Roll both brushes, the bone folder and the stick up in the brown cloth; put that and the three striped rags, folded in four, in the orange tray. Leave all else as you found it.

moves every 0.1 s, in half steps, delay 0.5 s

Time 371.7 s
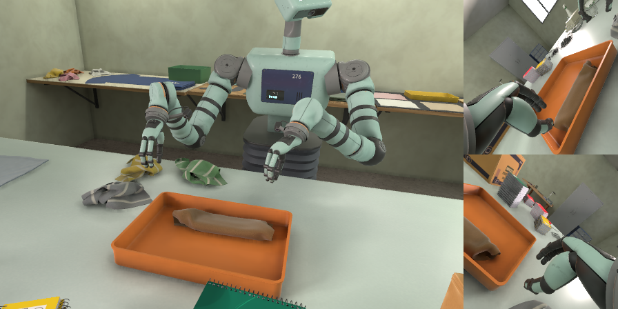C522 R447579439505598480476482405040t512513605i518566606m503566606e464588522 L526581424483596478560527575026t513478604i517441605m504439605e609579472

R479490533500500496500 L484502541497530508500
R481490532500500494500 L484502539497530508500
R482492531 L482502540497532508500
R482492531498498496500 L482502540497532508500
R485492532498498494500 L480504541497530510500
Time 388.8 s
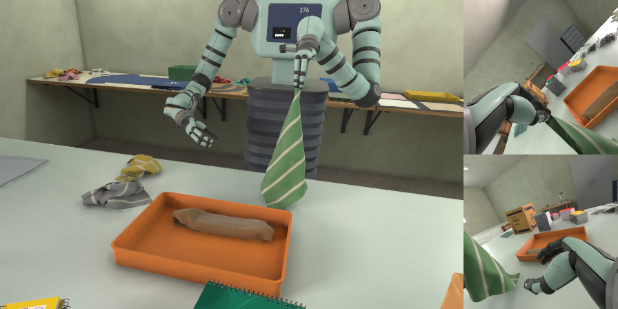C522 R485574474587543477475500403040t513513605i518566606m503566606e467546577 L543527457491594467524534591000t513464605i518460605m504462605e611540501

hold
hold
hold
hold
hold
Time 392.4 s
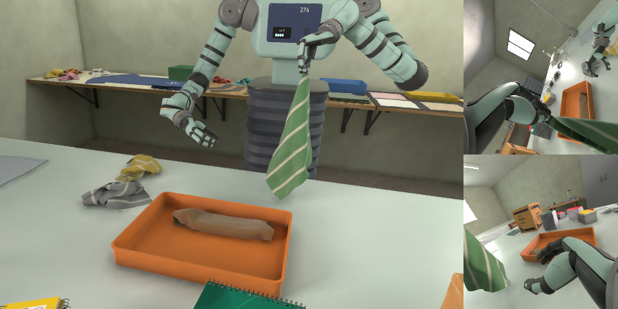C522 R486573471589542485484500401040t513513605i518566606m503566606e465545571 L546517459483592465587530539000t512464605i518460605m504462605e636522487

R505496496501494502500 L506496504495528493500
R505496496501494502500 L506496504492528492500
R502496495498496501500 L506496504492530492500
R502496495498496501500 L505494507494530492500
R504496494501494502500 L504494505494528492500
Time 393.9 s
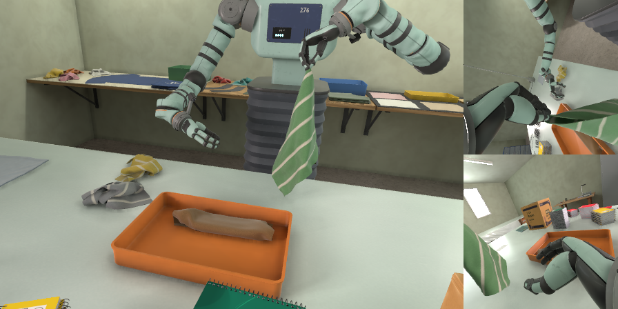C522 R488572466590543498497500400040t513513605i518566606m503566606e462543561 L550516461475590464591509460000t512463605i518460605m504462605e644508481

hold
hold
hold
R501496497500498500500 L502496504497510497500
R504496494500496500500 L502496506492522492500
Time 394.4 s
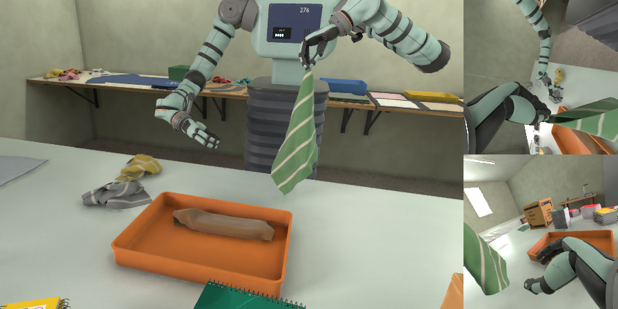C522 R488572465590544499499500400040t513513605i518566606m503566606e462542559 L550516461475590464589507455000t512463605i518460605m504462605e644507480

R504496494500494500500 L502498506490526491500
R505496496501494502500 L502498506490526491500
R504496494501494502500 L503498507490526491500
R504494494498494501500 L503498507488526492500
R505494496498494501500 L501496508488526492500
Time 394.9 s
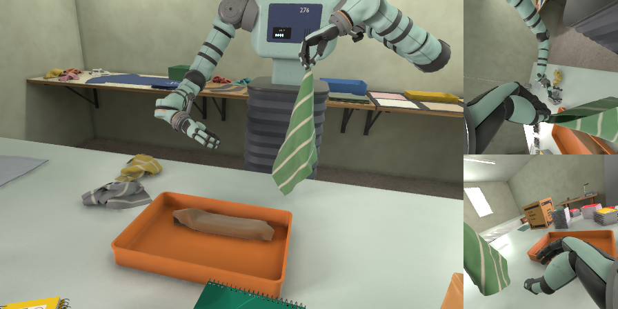C522 R488572465590544500500500400040t513513605i518566606m503566606e462542559 L550515461474590464587505451000t512463605i518460605m504462605e644507480

R505494496 L501496508488526492500
R504496494501494502500 L503498507488528492500
R504496494501494502500 L503498507487528490500
R504496494500494500500 L502498506487526490500e484492492
R505496496500494500500 L502498506487526490500
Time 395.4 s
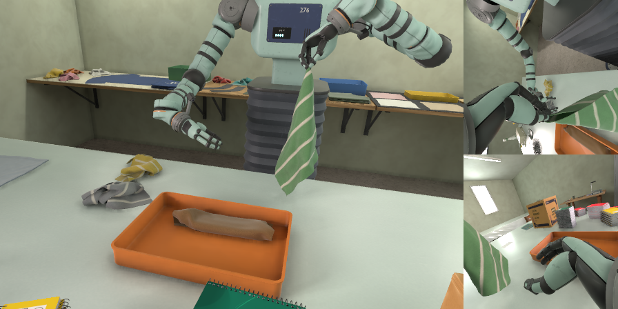C522 R489572463590544505506500400040t513513605i518566606m503566606e462541554 L550516462472588462572492431000t512463605i518460605m504462605e642503477

R506494493498494501500 L503496507487526490500
R506496493498494501500 L501496508487524490500
R507496495501496502500 L502498506489524489500
R507494495501496502500 L502496506490524491500
R506494493500494500500 L502496506489522489500
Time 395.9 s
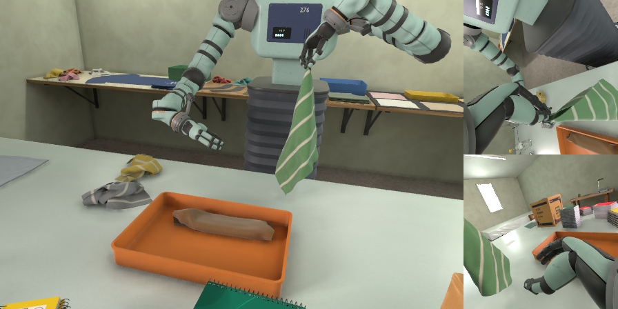C522 R490571461589544510511500401040t513513605i518566606m503566606e462539550 L550516464469586459550478417000t512463604i518460605m504462605e639500475

R506494493500494500500 L502498506489522489500
R508494492498494501500 L502498506488524487500
R510496494499494503500 L502496506488526486500
R510494492501494502500 L500496506488528486500
R508496492501494502500 L500498506488528486500
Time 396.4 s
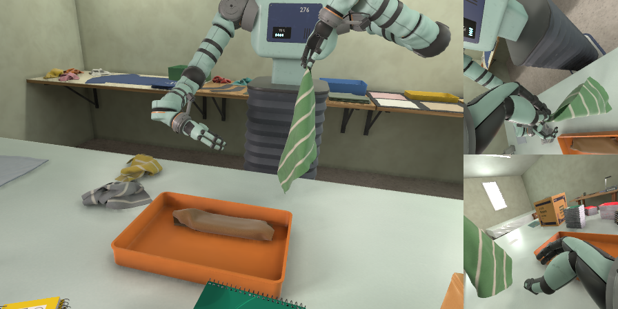C522 R492571459588545514516500401040t513513605i518566606m503566606e462537546 L551515465467584457527465411000t512463605i518460605m504461605e635496472

R510494492 L502498506486528486500
R510494492500496500500 L502496506486528486500
R510494492498494501500 L502496506485526485500
R510494492498494501500 L502498506486526486500
R510496494500494500500 L502498506488524487500e483492496
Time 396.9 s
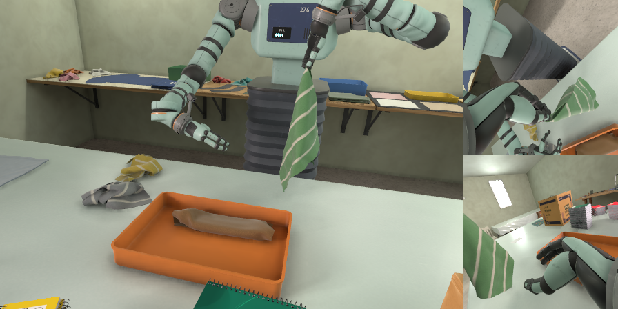C522 R494570457587546520522500402040t513513605i518566606m503566606e463535540 L551516466467583455500453412000t512463605i518461605m504461605e631490470

R510494494501496502500 L502496504488522487500
R508496494501496502500 L502496504489518489500
R507496495 L502498506492516490500
R506496498498498501500 L502498504493512494500
L502498504494508496500
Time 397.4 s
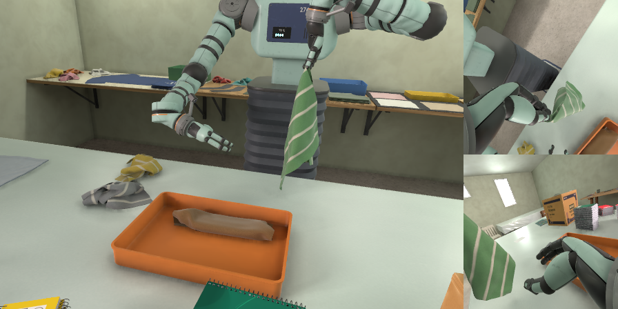C522 R496570454586546524527500404040t513513605i518566606m503566606e465533535 L551516466466581453472443423000t512463605i518461605m504461605e626485468

R503496501
hold
hold
hold
hold
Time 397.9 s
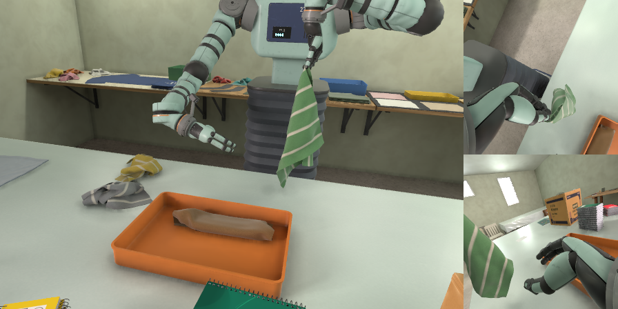C522 R498570452584547526530500405040t513513605i518566606m503566606e467531531 L551516467466580451456440433000t512463605i518461605m504461605e623482467

hold
hold
hold
hold
hold
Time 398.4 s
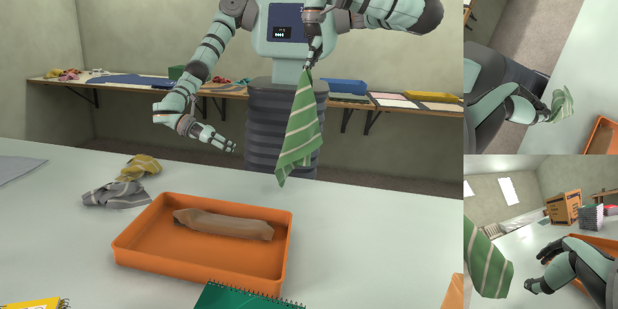C522 R498570452584547526530500405040t513513605i518566606m503566606e467531531 L551516467466580451455440434000t512463605i518461605m504461605e623482467

hold
hold
hold
hold
hold
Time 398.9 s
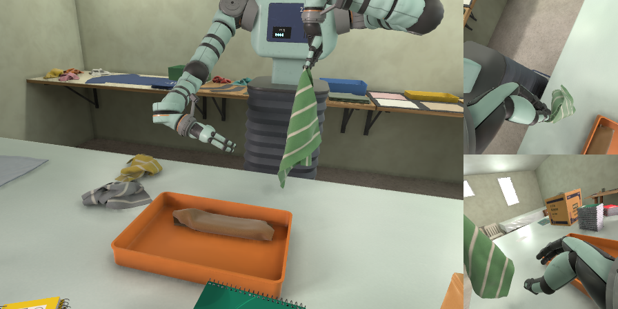C522 R498570452584547526530500405040t513513605i518566606m503566606e467531531 L551516467466580451455440434000t512463605i518461605m504461605e623482467

hold
hold
hold
hold
hold
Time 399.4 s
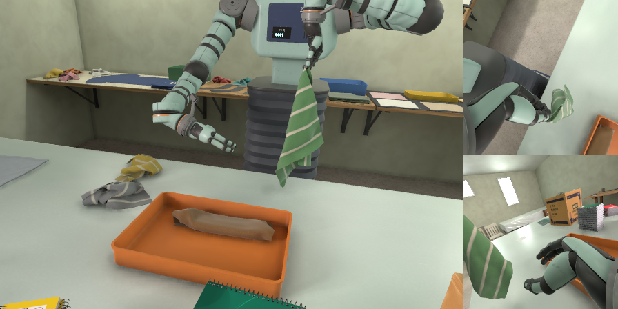C522 R498570452584547526530500405040t513513605i518566606m503566606e467531531 L551516467466580451455440434000t512463605i518461605m504461605e623482467

hold
hold
hold
hold
hold
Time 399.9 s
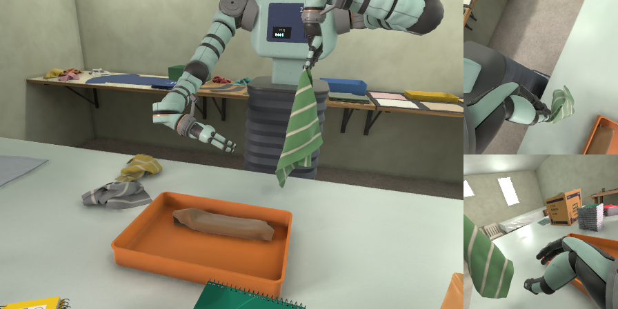C522 R498570452584547526530500405040t513513605i518566606m503566606e467531531 L551516467466580451455440434000t512463605i518461605m504461605e623482467

hold
hold
hold
hold
hold
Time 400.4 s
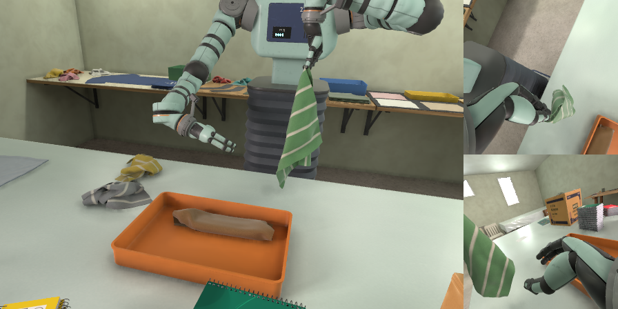C522 R498570452584547526530500405040t513513605i518566606m503566606e467531531 L551516467466580451455440434000t512463605i518461605m504461605e623482467

hold
hold
hold
hold
hold
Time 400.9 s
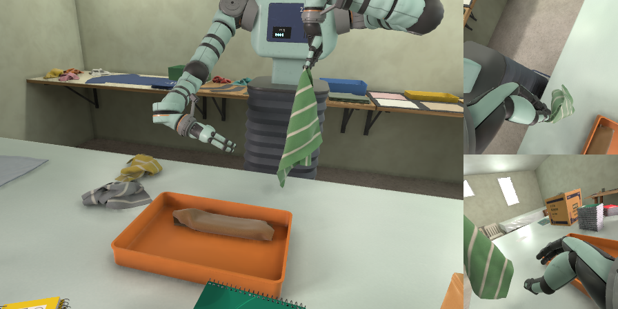C522 R498570452584547526530500405040t513513605i518566606m503566606e467531531 L551516467466580451455440434000t512463605i518461605m504461605e623482467

hold
hold
hold
hold
hold
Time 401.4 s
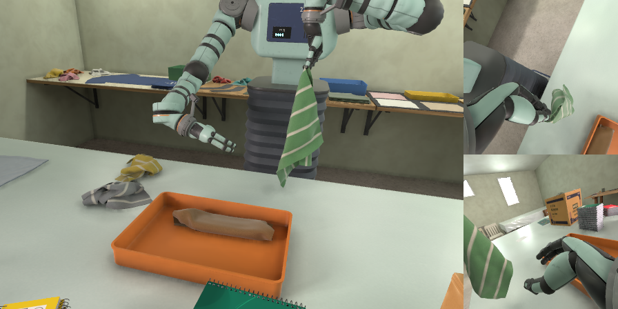C522 R498570452584547526530500405040t513513605i518566606m503566606e467531531 L551516467466580451455440434000t512463605i518461605m504461605e623482467

hold
hold
hold
hold
hold
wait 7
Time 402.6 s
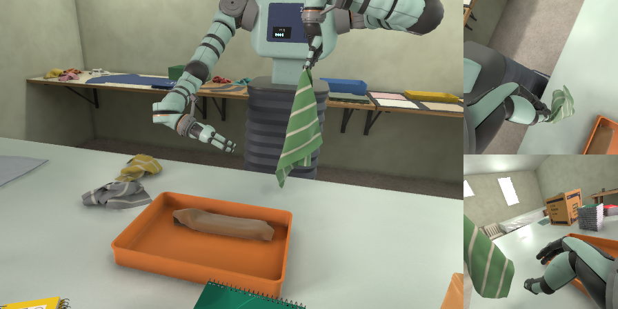C522 R498570452584547526530500405040t513513605i518566606m503566606e467531531 L551516467466580451455440434000t512463605i518461605m504461605e623482467

L501496502503504497500
L502496504503506492500
L502496504504508490500
L502496504505512487500
L502496504507514484500
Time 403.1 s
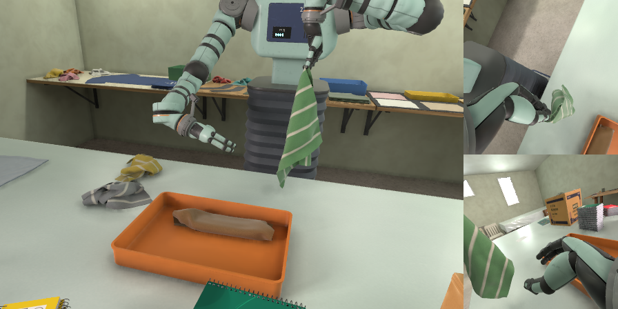C522 R498570452584547526530500405040t513513605i518566606m503566606e467531531 L551516467466580451455440434000t512463605i518461605m504461605e623482467

L502496504508514482500
L503496503507514480500
L503496503507516480500e478462498
L502496504507516480500e472450501
L502496504505516481500
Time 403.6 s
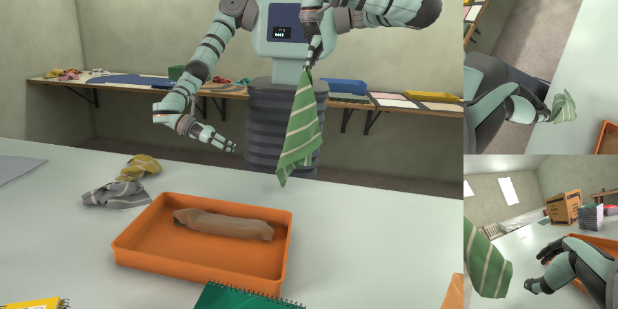C522 R498570452584547526530500405040t513513605i518566606m503566606e467531531 L551516467470585457445448435000t512463605i518461605m504461605e620478466

L502494504506516482500e470464501
L503498503506514482500
L503496503504514483500e474464506
L502496504502516484500e469460508
L502496504501518482500e465464510
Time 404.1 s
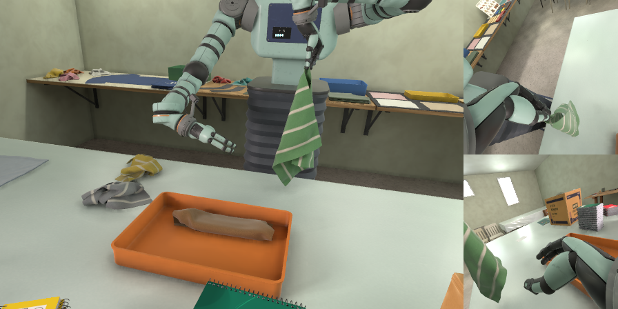C522 R498570452584547526530500405040t513513605i518566606m503566606e467531531 L552515468481592467427464442000t512463605i518461605m504461605e614468466

L504496505501518482500e466464512
L504496505501520482500
L503496503501520482500e465470514
L503498503501520482500e466468516
L503498503499520483500e466472516
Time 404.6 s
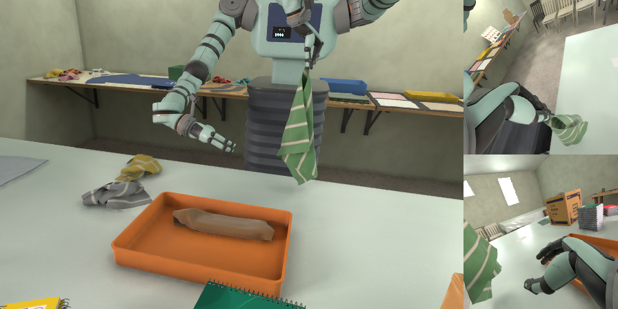C522 R498570452584547526530500405040t513513605i518566606m503566606e467531531 L553516468492596472415479452000t512464605i518461604m504461605e606458467

L502496504500516485500
L502496506502514488500e477486512
L503498503501512491500
L505498502500508494500
hold
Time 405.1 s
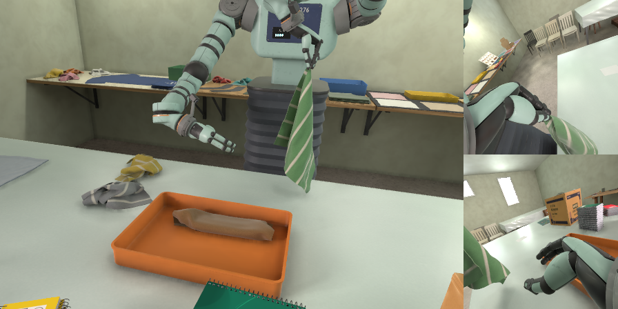C522 R498570452584547526530500405040t513513605i518566606m503566606e467531531 L553516469504597474405496469000t512464605i518461604m504461605e597449471

L503496501499502498500
hold
L502498504500500500500
hold
hold
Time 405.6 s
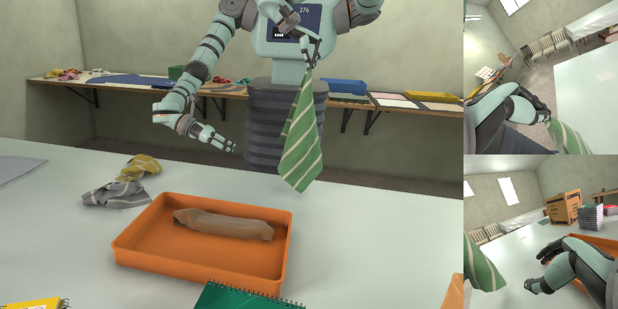C522 R498570452584547526530500405040t513513605i518566606m503566606e467531531 L554516469510596474402505479000t512463605i518461605m504461605e591445474

hold
hold
hold
hold
hold
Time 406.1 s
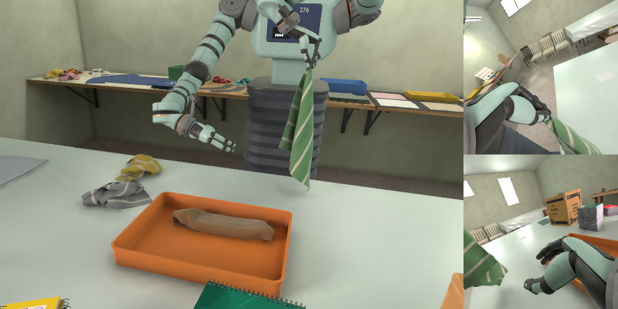C522 R498570452584547526530500405040t513513605i518566606m503566606e467531531 L554515469511596474402506480000t512463605i518461604m504461605e590445474

hold
hold
hold
hold
hold
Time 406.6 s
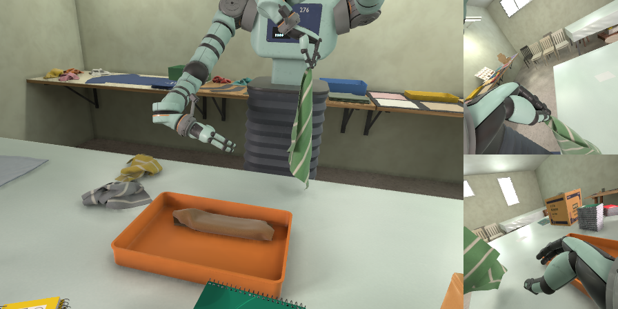C522 R498570452584547526530500405040t513513605i518566606m503566606e467531531 L554516469511596474402506480000t512463605i518461604m504461605e590445474

hold
hold
hold
hold
hold
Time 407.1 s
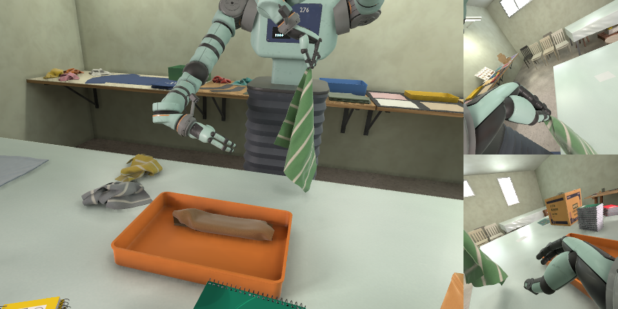C522 R498570452584547526530500405040t513513605i518566606m503566606e467531531 L554516469511596474402506480000t512463605i518461604m504461605e590445474

hold
hold
hold
hold
hold
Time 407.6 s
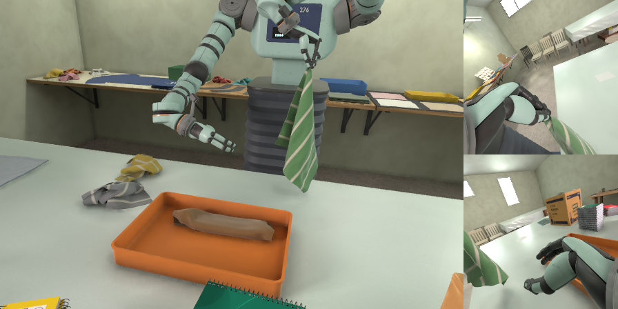C522 R498570452584547526530500405040t513513605i518566606m503566606e467531531 L554516469511596474402506480000t512463605i518461604m504461605e590445474

hold
hold
hold
hold
hold
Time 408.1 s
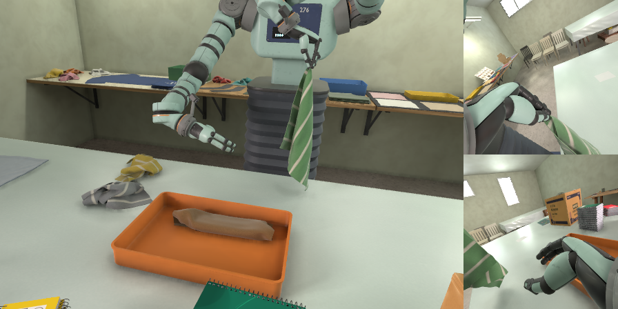C522 R498570452584547526530500405040t513513605i518566606m503566606e467531531 L554516469511596474402506480000t512463605i518461604m504461605e590445474

hold
hold
hold
hold
hold
